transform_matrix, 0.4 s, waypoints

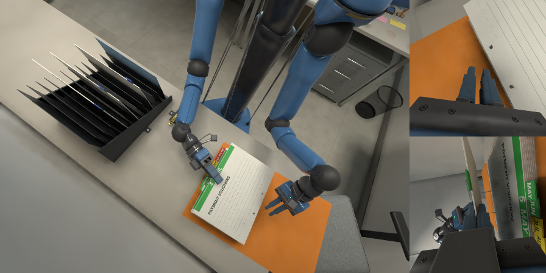R 520 277 89, 11 99 -12, 3 -12 -99, 6. L 458 487 81, 54 -2 -84, -34 -92 -20, 13. Base. Camera 681 260 760, -34 -19 -92, -69 71 11
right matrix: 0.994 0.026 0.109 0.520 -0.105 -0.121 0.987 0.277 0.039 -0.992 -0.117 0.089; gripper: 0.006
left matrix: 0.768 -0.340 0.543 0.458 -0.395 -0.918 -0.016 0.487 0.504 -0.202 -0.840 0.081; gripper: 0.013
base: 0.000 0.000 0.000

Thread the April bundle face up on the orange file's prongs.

right matrix: 0.994 0.025 0.110 0.520 -0.106 -0.119 0.987 0.277 0.038 -0.993 -0.115 0.055; gripper: 0.000
left matrix: 0.768 -0.340 0.543 0.458 -0.395 -0.919 -0.016 0.487 0.504 -0.202 -0.840 0.081
